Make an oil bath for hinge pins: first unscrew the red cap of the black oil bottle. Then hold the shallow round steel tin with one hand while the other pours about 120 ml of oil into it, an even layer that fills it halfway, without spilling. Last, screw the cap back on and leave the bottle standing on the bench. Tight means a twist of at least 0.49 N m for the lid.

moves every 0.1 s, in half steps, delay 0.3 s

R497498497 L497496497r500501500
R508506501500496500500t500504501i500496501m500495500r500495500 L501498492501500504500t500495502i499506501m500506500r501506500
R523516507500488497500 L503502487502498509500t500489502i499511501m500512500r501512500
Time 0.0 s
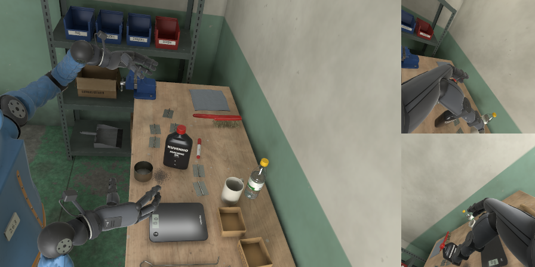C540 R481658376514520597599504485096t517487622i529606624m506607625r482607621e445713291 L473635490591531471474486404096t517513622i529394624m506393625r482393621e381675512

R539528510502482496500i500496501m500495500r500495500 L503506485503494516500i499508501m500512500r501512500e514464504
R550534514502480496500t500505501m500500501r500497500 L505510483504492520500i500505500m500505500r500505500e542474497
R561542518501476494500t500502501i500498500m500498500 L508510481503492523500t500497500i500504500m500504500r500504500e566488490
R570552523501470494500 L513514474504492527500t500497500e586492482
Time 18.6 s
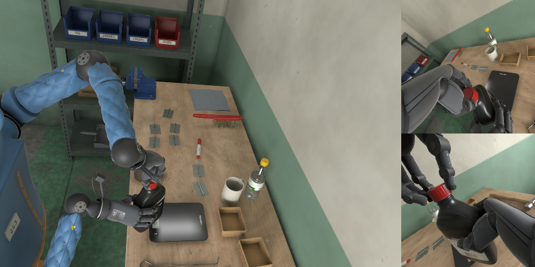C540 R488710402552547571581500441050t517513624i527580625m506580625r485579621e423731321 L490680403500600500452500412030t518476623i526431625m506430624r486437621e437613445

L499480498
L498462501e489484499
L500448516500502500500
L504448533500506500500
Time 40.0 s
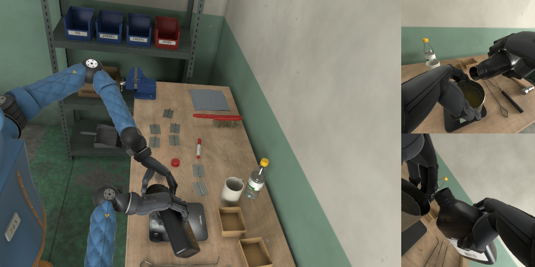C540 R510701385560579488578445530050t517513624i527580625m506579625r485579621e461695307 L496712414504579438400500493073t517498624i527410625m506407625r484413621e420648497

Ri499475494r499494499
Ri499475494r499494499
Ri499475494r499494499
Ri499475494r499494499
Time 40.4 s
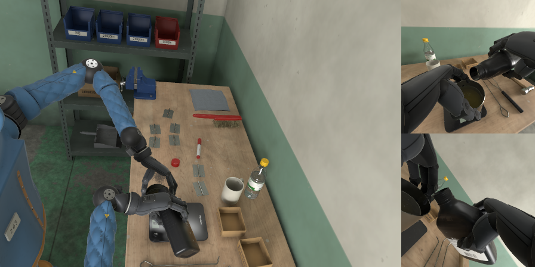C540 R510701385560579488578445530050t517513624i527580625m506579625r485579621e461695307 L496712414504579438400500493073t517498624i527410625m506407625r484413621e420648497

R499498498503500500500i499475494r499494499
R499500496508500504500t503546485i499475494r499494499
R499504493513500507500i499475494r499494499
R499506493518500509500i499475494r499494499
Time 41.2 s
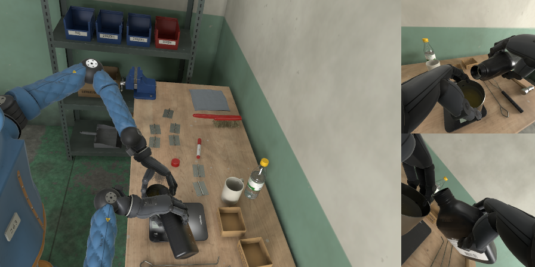C540 R510704385555584498582447524050t516513623i527580624m506580625r485579621e459698303 L495712414504579438400500493073t517498624i528410625m506407625r484413621e420648497

R504512486532500518500i499475494r499493499e482522468 L490502516502492499500
R505508483531500516500i499475494r499493499 L486504524502490499500
R500506482531500516500t505546486i499475494r499493499 L484508534500486500500
R493498482532500518500i499475494r499493499 L482508541500482500500
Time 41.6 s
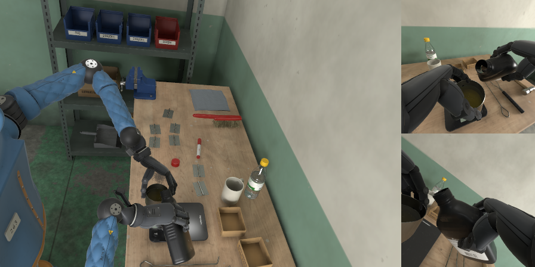C540 R511707384545588515587453513050t516513623i527580624m506580625r485579621e456702299 L495712415505579439400500491073t517498624i528410625m506407625r484413621e419649498

R486490483531500516500i499475494r499493499 L478510546500478500500
R482484484531500516500i499475494r499493499 L476512553500476500500
R480482485531500516500i499475494r499493499 L474514560500474500500e457520520
R479482486531500516500i499475494r499493499 L473518565500470500500e454518519
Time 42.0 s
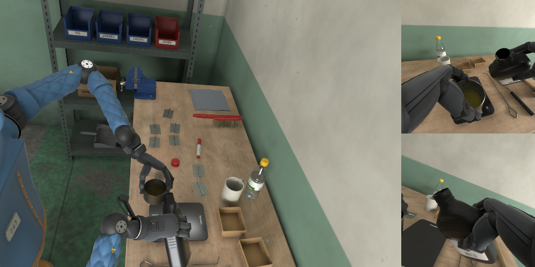C540 R511709381533587538593464503050t516513624i527580624m506580625r485579621e451706292 L493714423512579440402500480073t517498624i527410625m506407625r484413621e413653503

R480484485528500516500i499475494r499493499 L471520570500468500500e450514520
R483486488526500513500i499475494r499493499 L468518572500468500500
R484486490522500511500i499475494r499493499e486506483 L468518572500468500500
R485488491519500510500i499475494r499493499e490504485 L470520571500468500500t501476499i500514500r499503500
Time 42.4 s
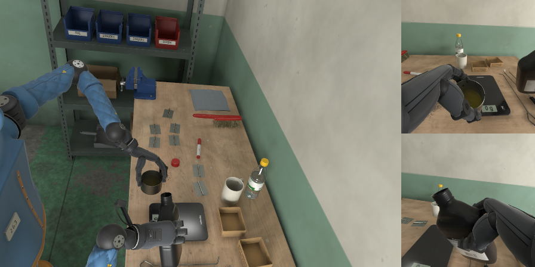C540 R506706379521577560597478494050t516513624i527580624m506579624r485579621e445711285 L487719439526579444410500457073t517498624i527410625m506407625r484413621e399659509

R488488492515500509500i499475494r499493499 L472520567501468502500i500514500r499503500
R491492492512500506500t506546485i499475494r499493499 L474520563501472502500i500514500r499503500
R494492492509500505500i499475494r499493499 L476524556500476500500i500514500r499503500
Ri499475494r499493499 L480532545500478500500i500514500r499503500
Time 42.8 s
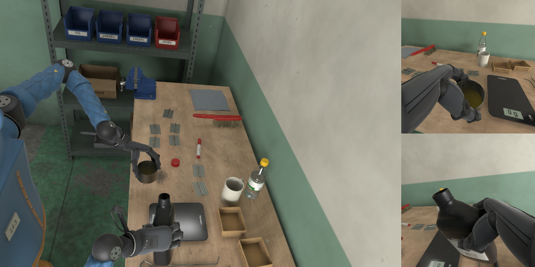C540 R503703377515568572599488491050t516513624i527580624m506579624r485579621e442713282 L481724455540579453423500436073t517498624i527410625m506407625r484413621e387662512

Ri499475494r499494499 L485536535500482500500i500514500r499503500
Ri499475494r499494499 L489540524502488499500i500514500r499503500
Ri499475494r499494499 L491540515502492499500i500514500r499503500
Ri499475494r499494499 L494536505i500514500r499503500
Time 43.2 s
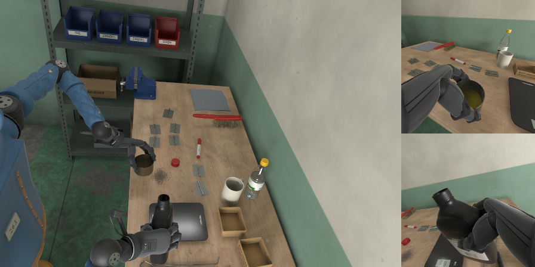C540 R502702377513564576599491491050t516513624i527580624m506579624r485579621e441713281 L477731467547579460436499423073t516498624i527410625m506407625r484413621e383664513

R496496498502500499500i499475494r499494499 L497530503501498502500i500514500r499503500
Ri499475494r499494499 L497526500i500514500r499503500
Ri499475494r499494499 L497522500500500500500i500514500r499503500
Ri499475494r499494499 L497516497i500514500r499503500e516500497
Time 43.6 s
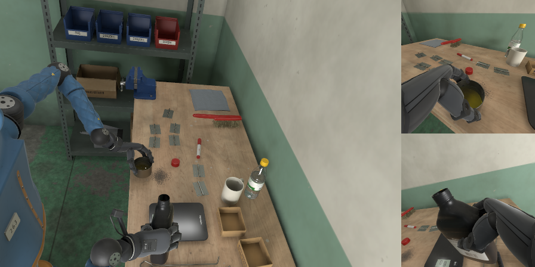C540 R502702377513564576599491491050t516513624i527580624m506579624r485579621e441713281 L476740471550579463440500420073t516498624i527410625m506407625r484413621e385667512

Ri499475494r499494499 L497510500i500514500r499503500
Ri499475494r499494499 L499502498i500514500r499503500
Ri499475494r499494499 Li500514500r499503500
Ri499475494r499494499 Li500514500r499503500
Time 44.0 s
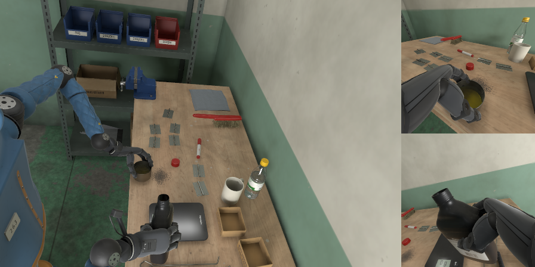C540 R502702377513564576599491491050t516513624i527580624m506579624r485579621e441713281 L476745471549579463440500420073t516498624i527410625m506407625r484413621e388668512

Ri499475494r499494499 Li500514500r499503500
Ri499475494r499494499 Li500514500r499503500
Ri499475494r499494500 Lt501486501i500508501m500505500r500502500
Ri499475494r499494500 Lt500498500i500501500m500501500r500501500
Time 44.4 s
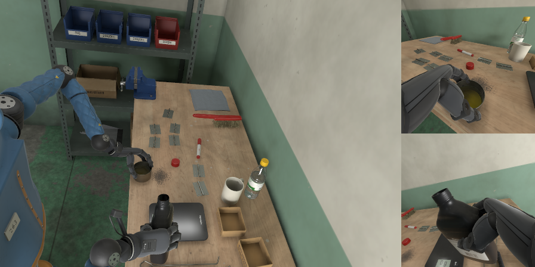C540 R502702377513564576599491491050t516513624i527580624m506579624r485579621e441713281 L476746471549579463441500420073t516498624i528410625m506407625r484413621e388668512

Ri499475494r499494499 L496496498t500501500i500499500m500499500r500499500
Ri499475494r499494499 Lt500501500i500499500m500498500r500498500
Ri499475494r499493499 L497494500t500501500i500498500m500498500r500497500
Ri499475494r498494499 Lt500502500i500497500m500497500r500497500
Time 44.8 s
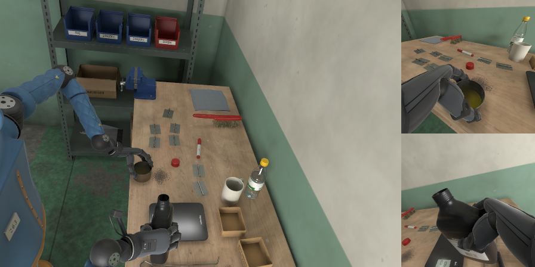C540 R502702377513564576599491491050t516513624i527580624m506579624r485579621e441713281 L476745471549579463440500420075t516499624i528409625m506407625r484413621e388668512

Ri499475494r498494499 L496488501t500507500i501492500m500493500r499490500
Ri499475494r498494499 L491478505t501512498i501488499m500489500r499484500
Ri499475494r498494499 L486462509i501490499
Rt506546485i499475494r498494499 L479446512i501494499r499491500
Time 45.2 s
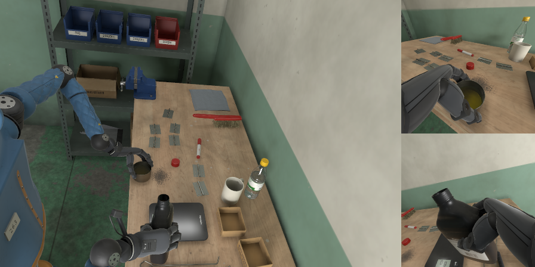C540 R502702377513564576599491491050t516513624i527580624m506579624r485579621e441713281 L476745471549579463441500420080t516502623i528406625m506404625r483409621e387667512

Ri499475494r498494499 L484440518503502503500
Ri499475494r498494500 L507444528510508510500m500499500
Ri499475494r498494500 L534460532517516515500
Ri499475494r498494500 L555482530522520518500
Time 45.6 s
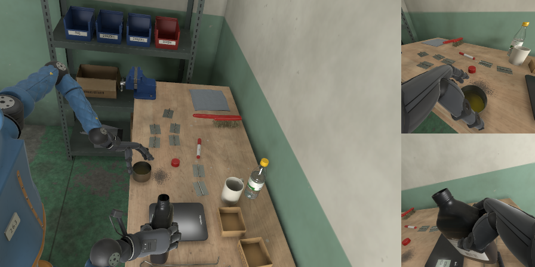C540 R502702377513564576599491491050t516513624i527580624m506579624r485579621e441713281 L473738474549579463441500420096t517512622i529395624m506394625r482394621e380665513

Ri499475494m499485496r498494499 L565498527524520520500
Ri499475494r498494499 L569504524524520520500
Ri499475494m499485496r498494499 L566504524524520520500e580486484
Ri499475494m499485496r498494499 L566504524524520520500e583478479
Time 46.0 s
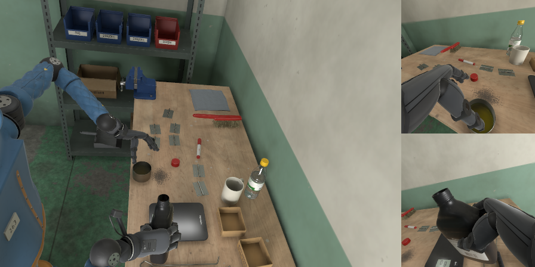C540 R502702377513564576599491491050t516513624i527580624m506579624r485579621e441713281 L479730481537587469432502426096t517513622i529396624m506393625r482393621e380662513

Ri499475494m499485496r498494499 L565502522524520517500
Ri499475494m499485496r498494499 L559502522523518515500
Ri499475494m499485496r498494499 L552504520520516515500
Ri499475494m499485496r498494499 L545502517517514515500
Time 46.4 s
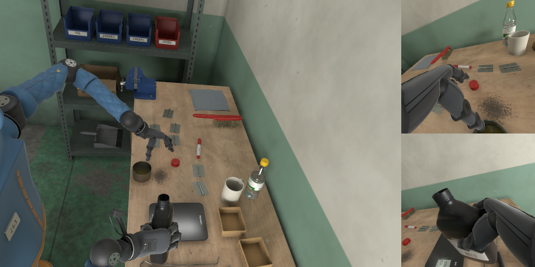C540 R502702377513564576599491491050t517512624i527580624m506579624r485579621e441714281 L496733488517597482420503440096t517513622i529396624m506393625r482393621e401658508

Rt506546485i499475494m499485496r498494499 L539502513514512511500
Ri499475494m499485496r498494499 L532500510512510508500
Ri499475494m499485496r498494499 L522500508509508505500
Ri499475494m499485496r498494500 L510498502
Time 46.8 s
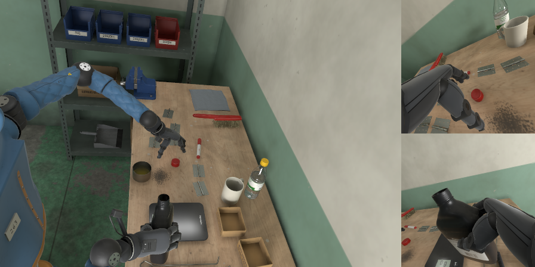C540 R502702377513564576599491491050t517512624i527580624m506579624r485579621e441714281 L507734492504600494413500450096t517513622i529396624m506393625r482393621e414657502

Ri499475494m499485496r498494500 L499498498503500500500
Ri499475494m499485496r498494500 L496496498
Ri499475494m499485496r498494499
Ri499475494m499485496r498494499
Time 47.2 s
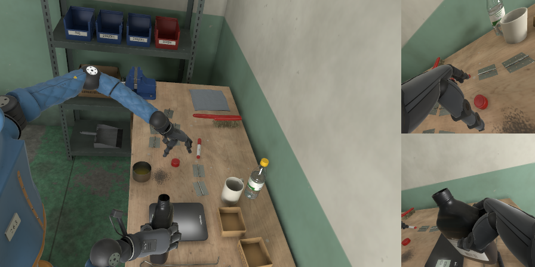C540 R502702377513564576599491491050t517512624i527580624m506579624r485579621e441714281 L512735494500600500411500455096t517513622i529396624m506393625r482393621e418657500

Ri499475494m499485496r498494499 L499496498
Ri499475494m499485496r498494499
Ri499475494m499485496r498494499
Ri499475494m499485496r498494499
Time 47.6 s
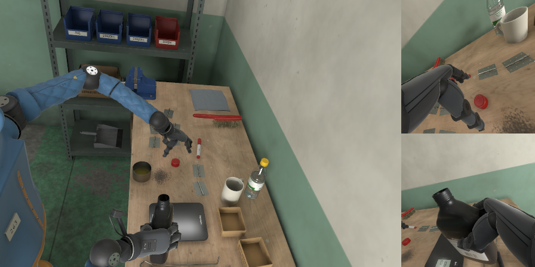C540 R502702377513564576599491491050t517512624i527580624m506579624r485579621e441714281 L512735494500600500411500454096t517513622i529396624m506393625r482393621e418657500

Ri499475494m499485496r498494499 Lt500498501i500501500r500501500
Ri499475494m499485496r498494499 L496506498t500487502i499506501m500506500r501506500
Ri499475494m499485496r498494499 L496522498t500481502i499511501m500512500r501512500e509504492
Ri499475494m499485496r498494499 L496534498i499509499r501511500
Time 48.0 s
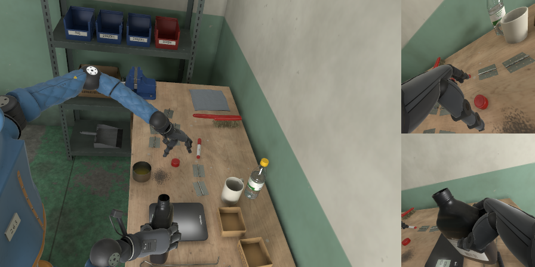C540 R502702377513564576599491491050t517512624i527580624m506579624r485579621e441714281 L512735494500600500411500454096t517513622i529396624m506393625r482393621e418657500

Ri499475494m499485496r498494499 L496538498t500488500m500511500r501511500
Ri499475494m499485496r498494499 L496540498t499495500i500505499m500511500r501511500
Ri499475494m499485496r498494500 L497534500t499495500i500504500m500511500r501511500
Ri499475494m499485496r498494500 L496530498i499506500m500505500r500504500
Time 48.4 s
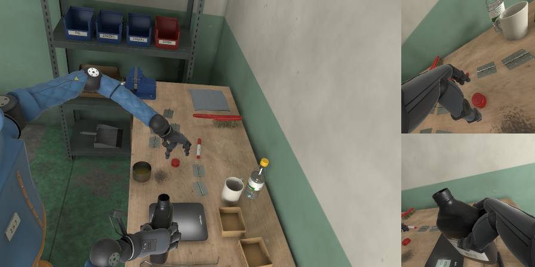C540 R502702377513564576599491491050t517512624i527580624m506579624r485579621e441713281 L511741494500600500411500454072t517495624i528409625m506404625r483404621e420660498

Ri499475494m499485496r498494499 L497524497m500505500r500504500
Ri499475494m499485496r498494499 L497514497i500504500
Ri499475494m499485496r498494499 L496502498500502500500t501497500i500501500m500502500
Ri499475494m499485496r498494499 Lt501490499i500505500m500503499
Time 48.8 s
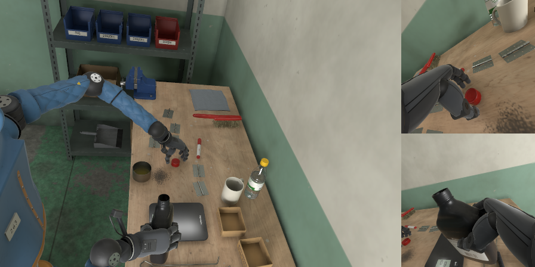C540 R502702377513564576599491491050t517512624i527580624m506579624r485579621e441713281 L511748494500600500411500454060t516490624i527413625m506415625r484415621e421663497

Ri499475494m499485496r498494499 Lt500498500i500502500m500501500
Ri499475494m499485496r498494499 Lt500502500i500501500
Ri499475494m499485496r498494499 Lm500499500
Ri499475494m499485496r498494499
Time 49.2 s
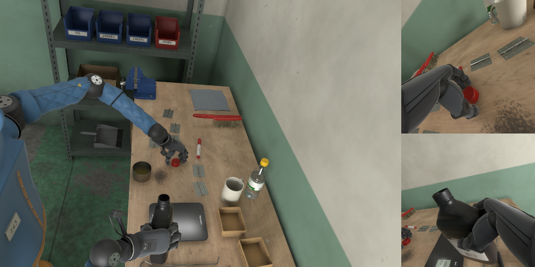C540 R502702377513564576599491491050t517512624i527580624m506579624r485579621e441713281 L511750494500600500411500455050t517484623i527418625m506418624r484417621e421664497

Ri499475494m499485496r498494499 L499496498t500502500
Ri499475494m499485496r498494500
Ri499475494m499485496r498494500 L499496498
Ri499475494m499485496r498494500
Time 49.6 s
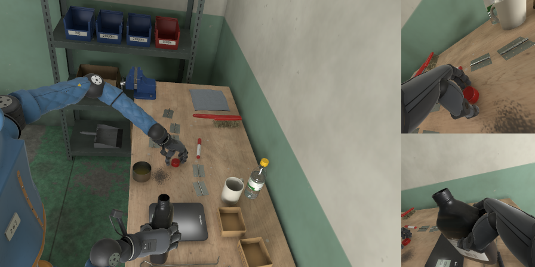C540 R502702377513564576599491491050t517512624i527580624m506579624r485579621e441713281 L511750494500600500411500455054t517488624i527418625m506418625r484417621e421664497

Ri500475494m499485496r498494499
Ri500475494m499485496r498494499 Lt500496500i500503500m500503500r500503500
Ri500475494m499485496r498494499 Lt500495500i500505500m500505500r500505500
Ri500475494m499485496r498494499 Lt500495500
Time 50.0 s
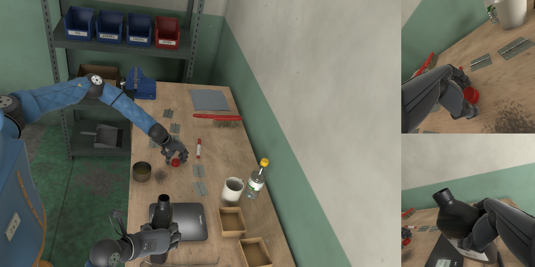C540 R502702377513564576599491491050t517512624i527580624m506579624r485579621e441713281 L511750494500600500411500455055t517489624i527418625m506417624r484417621e421664497

Ri500475494m499485496r498494499 Lt500496500i500505500m500505500r500505500
Ri500475494m499485496r498494499 Lt500496500i500505500m500505500r500505500
Ri500475494m499485496r498494499 Lt500496500i500505500m500505500r500505500
Ri500475494m499485496r498494499 Lt500496500i500505500m500505500r500505500
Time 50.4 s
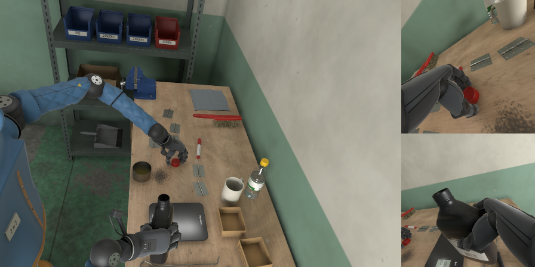C540 R502702377513564576599491491050t517512624i527580624m506579624r485579621e441713281 L511750494500600500411500455047t517485624i526422625m506421625r485421621e421664497

Ri500475494m499485496r498494499 Lt500496500i500505500m500505500r500506500
Rt505546485i500475494m499485496r498494499 Lt500496500i500505500m500505500r501506500
Ri500475494m499485496r498494499 Lt500501500i500500499m500505500r501506500
Ri500475494m499485496r498494499 Lt500498500i500501500m500500499r500505500
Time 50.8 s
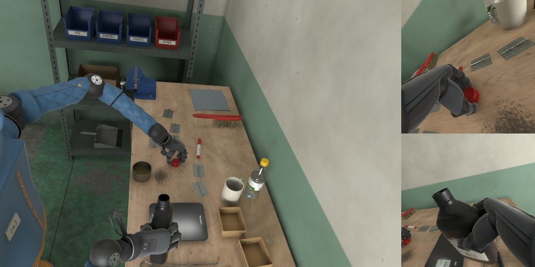C540 R502702377513564576599491491050t517512624i527580624m506579624r485579621e441713281 L511750494500600500411500455037t517481624i526427625m506427624r485426621e421664497

Ri500475494m499485496r498494499 Lt502480495i499510497m500504498
Ri500475494m499485496r498494500 Lt503464488i498519495m500508497
Ri500475494m499485496r498494500 Lt503468490
Ri500475494m499485496r498494499 Lt504469490i498520494m500511497r500501500
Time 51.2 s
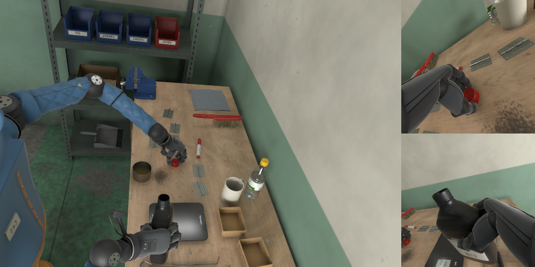C540 R502702377513564576599491491050t517512624i527580624m506579624r485579621e441713281 L511750494500600500411500455035t517481624i526429624m506431625r486433621e421664497

Ri500475495m499485496r498494499
Ri500475495m499485496r498494499 Lt505469489i498521494m500512496
Ri500475494m499485496r498494499 Lt506467489
Ri500475494m499485496r498494499 Lt506467488i498522493m500512496
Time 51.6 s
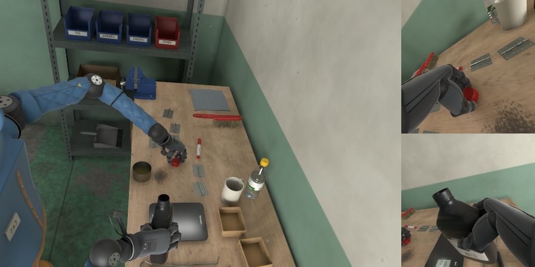C540 R502702377513564576599491491050t517512624i527580624m506579624r485579621e441713281 L511750494500600500411500455030t515477623i526430625m506430625r486435621e421664497

R497496500i500475494m499485496r498494499 L497492497t506466488m500513496
R495498504500504500500i500475494m499485496r498494499 L497474497t506465487i498523493
R492500509503508500500i500475495m499485496r498494499 L497452497t506464486i498524492
R487502513503510500500i500475495m499485496r498494500 L495434494500496500500m500513495e492466506
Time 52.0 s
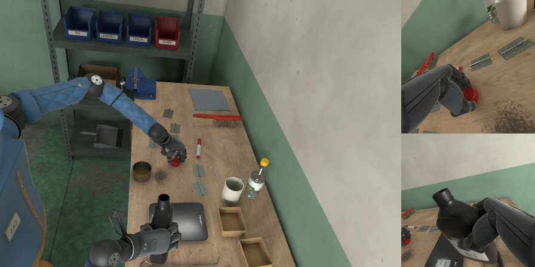C540 R502702377513564576599491491050t517512624i527580624m506579624r485579621e441713281 L511750494500600500411500455030t516477623i526430625m506430625r486436621e421664497

R484504515504512502500i500475494m499485496r498494500 L496420488500494500500t506463485m500514495e494462505
R484506518506514501500i500475494m499485496r498494500 L493410475500492500500t507461484i498526491e491458505
R484504521506514501500i500475494m499485496r498494499 L488406460500488500500t507459482i498527490m500515494
R480506524506516501500i500475495m499485496r498494499 L486410444500486500500
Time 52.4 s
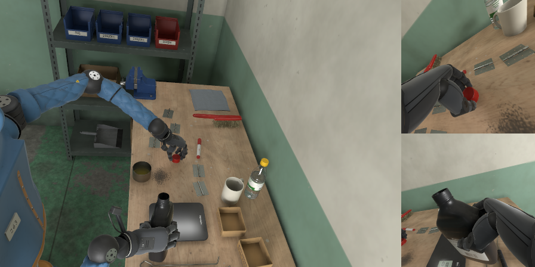C540 R501703380517563576598492485050t517513624i527580625m506579624r485579621e440717286 L511739494500600500412500453030t516476623i526430625m506430625r486436621e418657499

R479508525506518501500i500475495m499485496r498494499 L484418433500484500500
R479508528507520502500i500475495m499485496r498494499 L481424423501484502500
R479508528507520502500i500475494m499485496r498494499 L480428418500486503500e522460477
R480508526506520501500i500475494m499485496r498494499e484516547 L480430415498486501500e526458471
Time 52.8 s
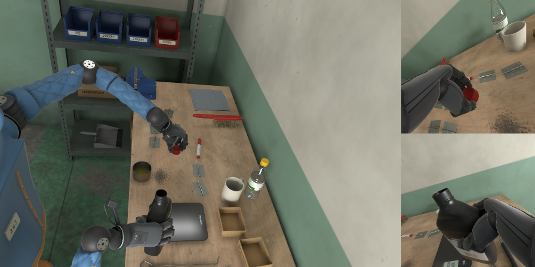C540 R498705384525560576596493474050t517512624i527580624m506579624r485579621e437721292 L509722486501600500415501447030t516476623i526430625m506430625r486436621e417650500

R482506525506518501500i500475494m499485496r498494499e486512543 L480430415500486500500e529462469
R483506524506516501500i500475495m499485496r498494499e486510543 L480430415501486502500e532462464
R482506522506514501500i500475495m499485496r498494499 L480432415500486503500e533460458
R484504518506514501500i500475495m499485496r498494499 L480432415498486501500e532458454
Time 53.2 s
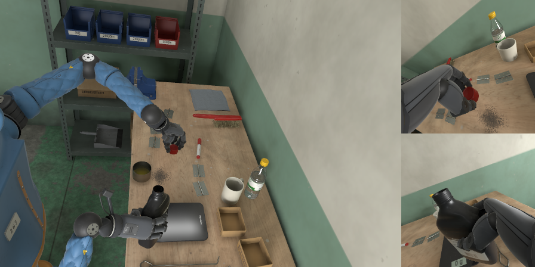C540 R494707391536557574591496459050t517512624i527580624m506579624r485579621e433726304 L505706469501600500422500437030t516476623i526430625m506430625r486436621e420642496

R485502517504512502500i500475494m499485496r498494500 L482430417500486500500
R487504516504512502500i500475494m499485496r498494500 L480430418500486500500
R487502513503510500500i500475494m499485496r498494500 L480432418500486500500
R489500512503508500500i500475495m499485496r498494499 L480434415501486502500
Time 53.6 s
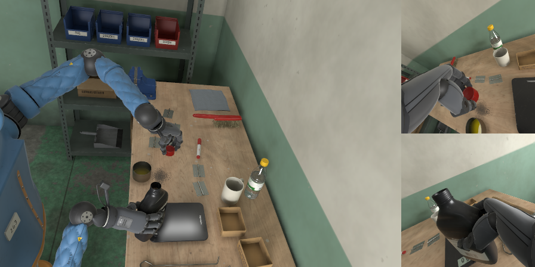C540 R491709396544554572586498449050t517513624i527580625m506579624r485579621e429728312 L501691451500600500430500429030t516476623i526430625m506430625r486436621e426633488

R490500510503508500500i500475495m499485496r498494499 L479440411501486502500e527460429
R491500508503506500500i500475495m499485496r498494499 L478456410500486500500t508460482e524462424
R492500506503506500500i500475494m499485496r498494499 L477472411500486500500e517458419
Ri500475494m499485496r498494499 L479488417500488500500e513462420
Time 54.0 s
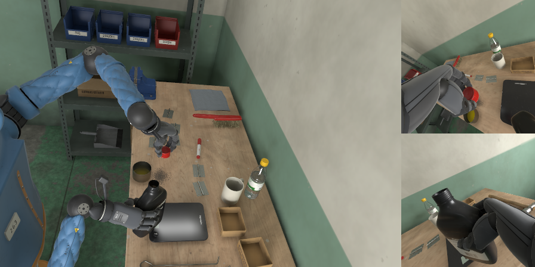C540 R489711400550553569581500441050t517512624i527580625m506579624r485579621e426729320 L496675431500600500439500421030t516476623i526430625m506430625r486436621e433622471

Ri500475494m499485496r498494499 L481498425500490500500e508468427
Ri500475495m499485496r498494499 L485508440498492501500e509484441
Ri500475495m499485496r498494499 L489514455500494500500
R497496500i500475495m499485496r498494500 L491522474500496500500
